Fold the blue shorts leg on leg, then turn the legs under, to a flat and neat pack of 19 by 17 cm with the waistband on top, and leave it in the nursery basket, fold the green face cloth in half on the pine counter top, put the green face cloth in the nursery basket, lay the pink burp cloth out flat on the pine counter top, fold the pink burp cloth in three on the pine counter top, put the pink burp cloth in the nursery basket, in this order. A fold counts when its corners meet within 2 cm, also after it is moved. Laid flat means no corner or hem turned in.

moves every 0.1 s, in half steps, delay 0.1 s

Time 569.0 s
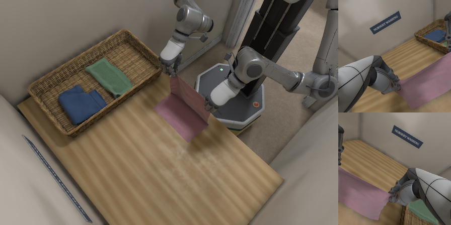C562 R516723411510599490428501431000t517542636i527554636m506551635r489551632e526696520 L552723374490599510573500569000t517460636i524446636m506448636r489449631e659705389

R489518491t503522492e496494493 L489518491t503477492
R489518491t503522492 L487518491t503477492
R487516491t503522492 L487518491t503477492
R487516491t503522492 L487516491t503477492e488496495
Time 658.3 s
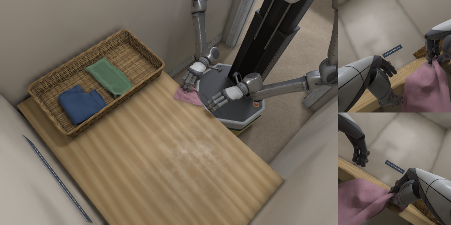C562 R539773424454561436458421455000t517540635i526553635m507554637r489552632e554719541 L568772401435567465553573543064t512489634i525409635m506409635r488408631e689716415

Rt502513497 L501528502491500511500
Rt502512496 L501522504494500508500
Rt502512496m499494497
Rt502512496
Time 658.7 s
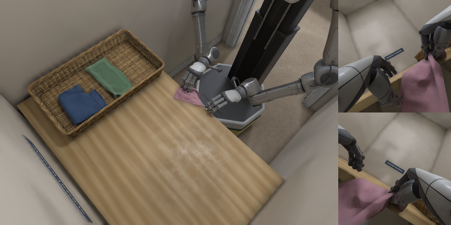C562 R539773425454561436458421455000t517541636i526554636m507554637r489552632e554719541 L568778401430560462547579538064t512489634i525409635m506409635r488408631e684718415

hold
hold
hold
L500490500503500495500t500498500i500502500m500502500r500502500
Rt502512497 L501482502504500491500t501494500i500506500m500505500r500506500
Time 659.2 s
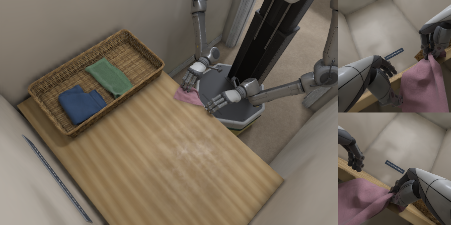C562 R539773424454561436458421455000t517541636i526554636m506554637r489552632e554719541 L568778401430561462548579539064t512489634i525409635m506409635r488408631e684718415

L503476503506500490500t501491500i500509500m500509500r500509500
Rt502512496 L503472503506500490500t502490500i500510500m500510500r500510500
Rt502512496 L501472502507498488500t502490500i500511500m500511500r500510500
Rt502512496 L501472504508498485500t502490500i500511500m500511500r500511500
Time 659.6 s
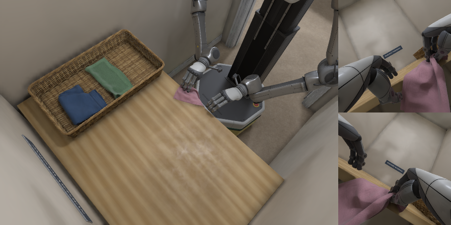C562 R539773425454561436458421455000t517541636i526554636m506554637r489552632e554719541 L568773401435567464553574542046t513480634i525418635m506418635r488417631e688716415

Rt502512497 L501476502508500485500t501491500i500505500m500505500r500505500
L499480502508500485500t500498500i500505500m500505500r500505500
L496480501508500485500t500497500r500503500
Rt502512496 L494480502508500485500t500499500i500502500m500501500r500503500
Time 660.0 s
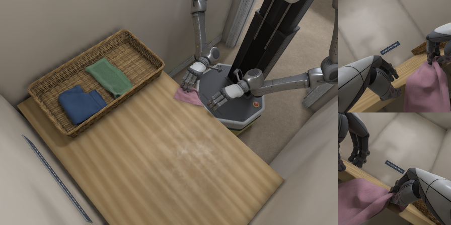C562 R539773424454561436458421455000t517541636i526554636m506554637r489552632e554719541 L569769401443576469561564547026t515470634i525428635m506427635r488427631e693717419

Rt502512496 L494482502510498485500t501492498i499504499m500502499
Rt502512496 L494482502510498483500t500499500i500501500m500501500
L492482502510500483500t500497500i500502500
Rt502512497 L490484503511500480500t499503501i500498500
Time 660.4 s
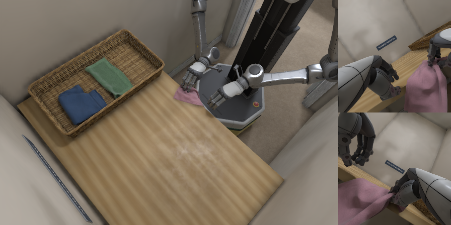C562 R539773424454561436458421455000t517541636i526554636m506554637r489552632e554719541 L568766401453585475567553551019t516466633i524432635m506430635r488430631e693718422

L489488505511498480500t500501500i500499500
L489488505511498480500
Rt502512496 L487490506511500480500
Rt502512496 L487490504511500480500
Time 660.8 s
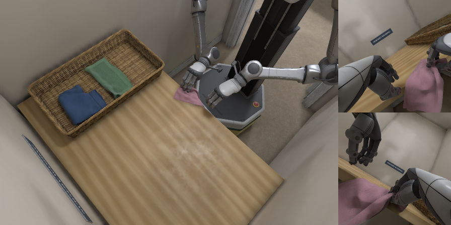C562 R539773424454561436458421455000t517541636i526554636m506554637r489552632e554719541 L566764402465592482574539556021t516468634i525431635m506430635r488430631e689717416

Rt502512496 L487492506511500480500
Rt502512497 L485494506511500480500
L481496507513500480500
Rt502512496 L479500508513500478500
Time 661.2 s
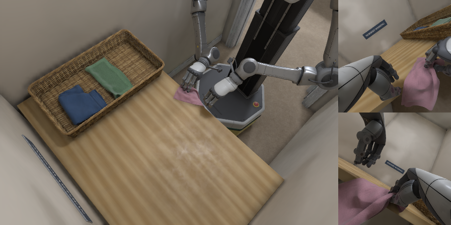C562 R539773424454561436458421455000t517541636i526554636m506554637r489552632e554719541 L563763403478597491578523558021t516468634i525431635m506430635r488430631e681716410

Rt502512496 L476502511513502478500
Rt502512496 L473504514513502478500e437494476
Rt502512497 L473504516513502478500e436494480
L475506515511500480500e443496489
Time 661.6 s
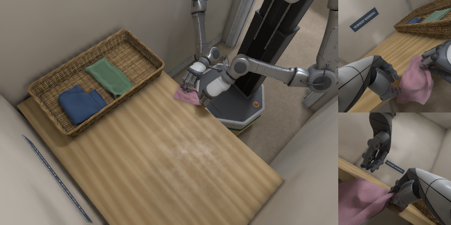C562 R539773424454561436458421455000t517541635i526554635m506554637r489552632e554719541 L559764405494600501581505559021t516468634i525431635m506430635r488430631e670715405

L479508514508500485500
Rt502512496 L483510513506500490500
Rt502512496 L488514510503500495500
Rt502512496 L492516508501500498500
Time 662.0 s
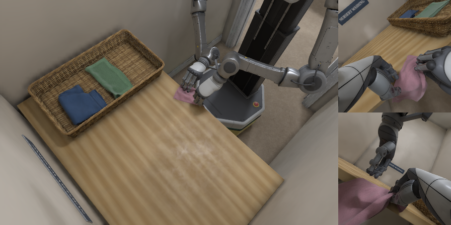C562 R539773425454561436458421455000t517541636i526554636m506554637r489552632e554719541 L554766408506600507581491558021t516468634i525431635m506430635r488430631e660715404

Rt502512497 L495522505
L497526505
L499518502
Rt502512496
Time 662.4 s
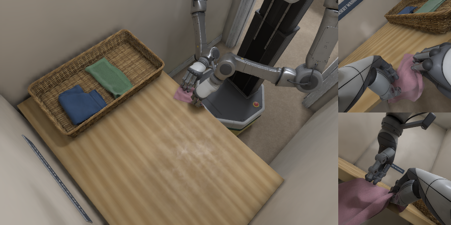C562 R539773425454561436458421455000t517541636i526554636m506554637r489552632e554719541 L553771410507599508581490558021t516468634i525431635m506430635r488430631e658716406

Rt502512496
Rt502512496
Lm501500500
Rt502512497
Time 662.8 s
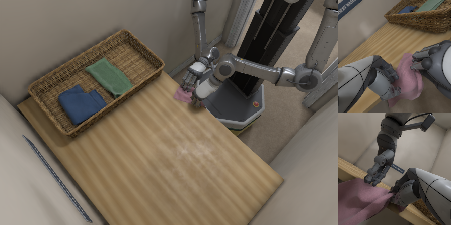C562 R539773425454561436458421455000t517541636i526554636m506554637r489552632e554719541 L553772410507599508581490558021t516468634i525431635m506431635r488430631e658716406

hold
hold
Rt502512496
Rt502512496
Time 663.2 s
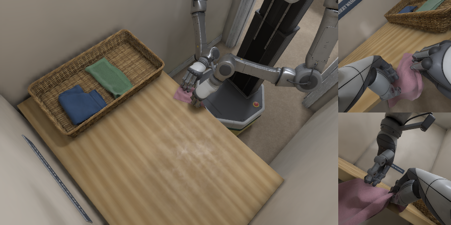C562 R539773425454561436458421455000t517541636i526554636m506554637r489552632e554719541 L553772410507599508581490558021t516468634i525431635m507431635r488430631e658716406

Rt502512496
Rt502512497
L501500502500502500500
R501496502 L500500500500504500500m499499500
R501494502t502512496 L498500499500508500500
R500492500t502513496 L495500497500510500500m499499501
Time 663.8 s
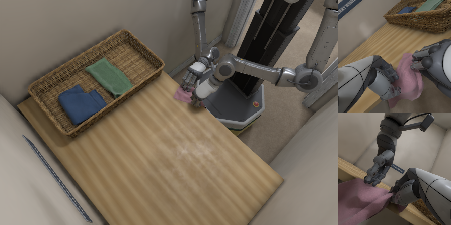C562 R539773425454561436458421455000t517541636i526554636m506554637r489552632e554719541 L553772409507599508582490557021t516468634i525431635m506431635r488430631e658716406

R500492500t502514495 L495500497500510500500
R501492502t502515495i497492497m500493496 L495500497500510500500i500498501m500499501
R502492501t502516495i497491497 L495498497500510500500
R502490501t502518494 L495500497500512500500
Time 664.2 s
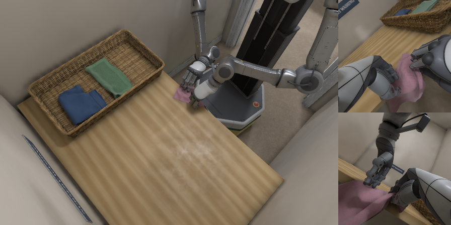C562 R539771425454561436458421455000t517541635i526554636m507554637r489552632e554719542 L551772409508599507586490550020t516468634i525432635m506431635r488430631e657714403

R501490502t502519494i497490496 L495500497500512500500m501498501
R498492501t502520493i496490496m499493496 L493500496500510500500
R498492501t503521493i496490496m499492496 L493500496500510500500
R498494499t503523492i496489496 L493500496500510500500i501497500
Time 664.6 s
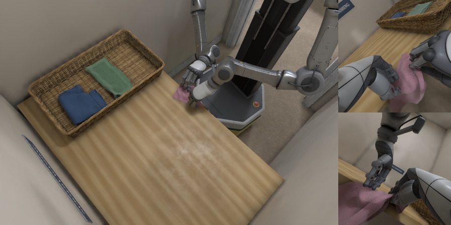C562 R539770424454561436458421455000t517540636i526553635m507554637r489552632e553719543 L550772408508599506590490543020t516468634i524432635m507431635r488430631e656712400

R499496498t503523492 L492500494500510500500
R499496498t503523492 L495500495500508500500
Rt503522492 Lm500498500
Rt503522492
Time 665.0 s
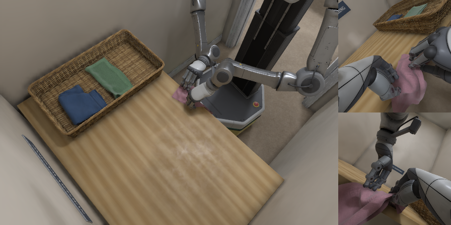C562 R538769424454561436458421455000t517541636i526554636m508554637r489552632e553719542 L548772406509599506592490537021t516468634i525430635m507431635r488430631e655711398

Rt503522492 Lm500497501
Rt503522492
Rt503522492
Rt503522492 Li500499501
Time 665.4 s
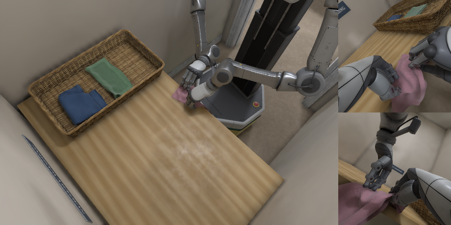C562 R539769424454561436458421455000t517541636i526554636m508554637r489552632e553719542 L548772406509599506592490537022t516468634i525430635m507430635r488430631e655711398

Rt503522492
Rt503522492
Rt503522492 Lm499499500
Rt503522492 Li500499500
Rt503522492
Rt503522492
Rt503522492
R498498499t503522492 L498500499m501500500
R491496496t503522492 L491500496
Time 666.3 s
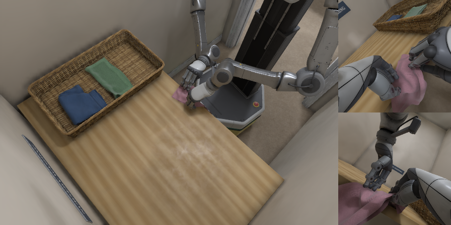C562 R538769424454561436458421455000t517541636i526554636m508554637r489552632e553719542 L548772406508599506592490537021t516468634i525431635m506430635r488430631e655711398

R486496494t503522492 L486500494e481492493
R486498494t503522492 L485500492
R487500491t503522492 L487500491m500499501
R487498491t503522492 L488500493i500498501
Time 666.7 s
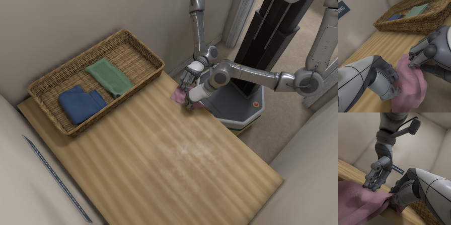C562 R536769422454561436458421455000t517541636i526554636m508554637r489552632e552718541 L545772405509599506592490537020t516468634i525432635m507431635r488430631e652710397

R486496494t503522492 L485498492i500497501m500499501
R486498494t503522492 L485500492
R485500492t503522492 L485500492
R487498491t503522492 L488500493
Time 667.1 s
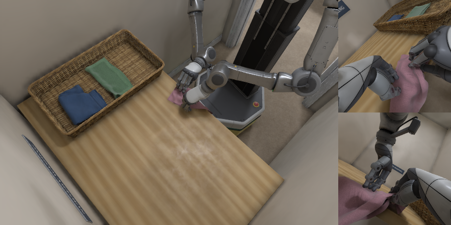C562 R532769420454561436458421455000t517541636i526554636m508554637r489552632e551717539 L542772403509599506592490537021t516468634i525431635m507431635r488430631e649709396

R488498493t503522492 L488500493i500497500
R488498493t503522492 L487500491
R485498492t503522492 L485500492
R485498492t503522492 L485500492
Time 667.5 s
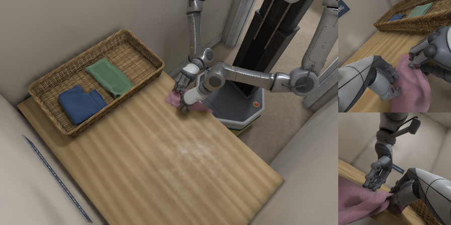C562 R529769418454561436458421455000t517541636i526554636m508554637r489552632e549717537 L539772401509599506592490537021t516468634i525430635m507431635r488430631e646708396

R493498496t503522492 L491500496
R498498501t503522492
R501498502t503522492 Lm499498500
Rt503522492 Li501498501
Rt503522492
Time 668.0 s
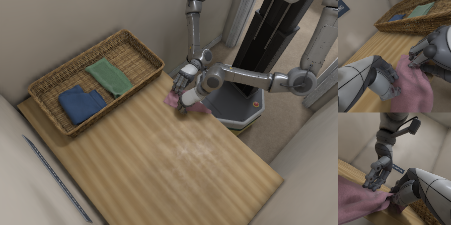C562 R528769417454561436458421455000t517541636i526554636m508554637r489552632e549716536 L538772400509599506592490537021t516468634i525430635m506430635r488430631e644708396

Rt503522492 Lm500499500r500501500
Rt503522492 Lt500494499i500502499m501502499r500505500
Rt503522492 Lt500500501i499500500m501501500r501500500
R499498498t503522492 L498500499i500500501r500498500
R492496494t503522492 L492498494i500499501r500497500
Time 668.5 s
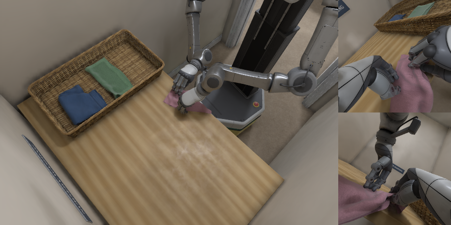C562 R528769417454561436458421455000t517541636i526554636m508554637r489552632e549716536 L537772400508599506592490537019t516466634i525431635m507431635r489432631e644708396

R487494491t503522492 L489498489
R485496490t503522492 L486500487i500497500
R486498487t503522492 L484500488
R486498487t503522492 L487500489
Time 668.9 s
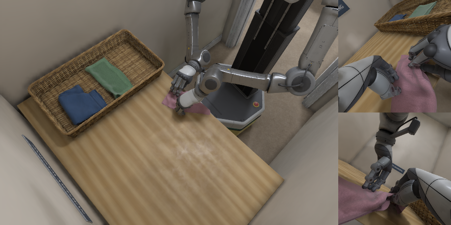C562 R525768415454561436458421455000t517541636i526554636m508554637r489552632e548715534 L535772397509599506592490537020t515468635i524432635m507431635r489430631e642707395

R485498490t503522492 L487498489i501496501
R487496489t503522492 L486498487m500499501
R487498489t503522492 L484498488
R487498489t503522492 L485500490
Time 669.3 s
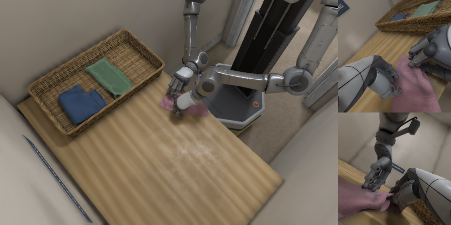C562 R522768412454561436458421455000t517541636i526554636m508554637r489552632e547714530 L532772394509599506592490537021t515468635i525431635m507431635r489430631e639706395

R487498489t503522492 L487500489
R484498488t503522492 L487500489
R484498488t503522492 L486500487
R485498490t503522492 L486500487
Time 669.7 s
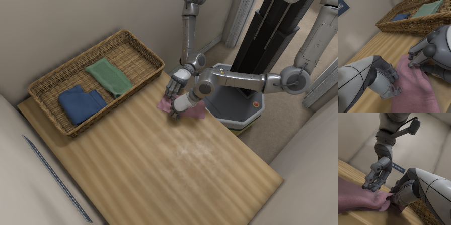C562 R518768409454561436458421455000t517541636i526554636m508554637r489552632e546713527 L528772392509599506592490537021t515468635i525431635m507431635r489430631e635704395

R487498489t503522492 L486500487m499498500
R487498489t503522492 L487500489i500497501
R489496491t503522492 L489500491
Rt503522492 Lm500499500
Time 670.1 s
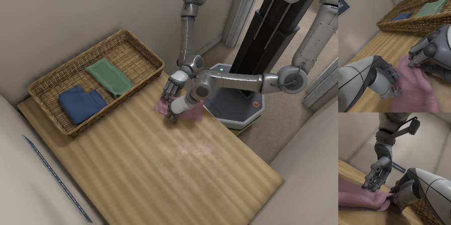C562 R515768406454561436458421455000t517541636i526554636m508554637r489552632e545712524 L525772389509599506592490537021t515468635i525431635m506430635r489430631e632703395

Rt503522492
Rt503522492 Li500498501
Rt503522492 Lm501500501
Rt503522492 L501500502m501501500
Rt503522492 L501498502
Rt503522492 L502488501
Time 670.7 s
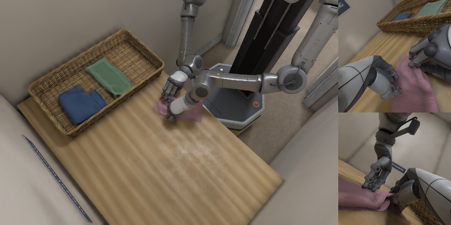C562 R515768406454561436458421455000t517541636i526554636m508554637r489552632e545712523 L525772389508599506592490537021t515468635i525431636m507430635r489430631e631703395

Rt503522492 L502476501e498490486
Rt503522492 L504468501i500500499
Rt503522492 L508468500500498500500i500501499
Rt503522492 L515472500500494500500i500502499
